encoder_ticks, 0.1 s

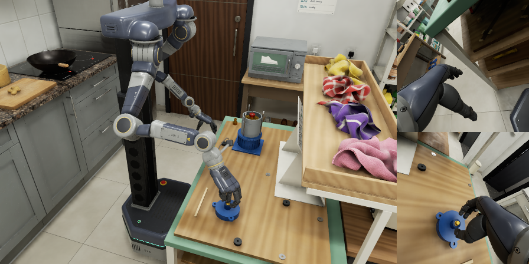R joints 83 42 -84 82 22 -56 34, 494 -453 881, 0 0 -100, 87 -50 0, 34, tips 15 22 125, 24 72 125, 6 71 125, -10 40 66, -22 39 59. L joints 2 -39 12 80 36 -5 -27, 190 288 669, 0 0 -100, -96 -29 0, 96, tips 15 12 123, 21 -106 124, 4 -106 125, -13 -107 122, -28 -104 102. Torso joints 687. Base. Camera 614 -1227 1655, -25 81 -53, 95 31 2
2988,2526,1093,2985,2298,1411,2433,34,15,22,125,24,72,125,6,71,125,-10,40,66,-22,39,59,2071,1601,2189,2955,2461,1989,1740,96,15,12,123,21,-106,124,4,-106,125,-13,-107,122,-28,-104,102,687,0,0,2048

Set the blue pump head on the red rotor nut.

2988,2523,1092,2980,2296,1416,2433,34,16,23,124,24,72,125,6,71,125,-10,40,65,-22,39,60,2071,1601,2189,2955,2461,1989,1740,96,15,12,123,21,-106,124,4,-106,125,-13,-107,122,-28,-104,102,687,0,0,2048
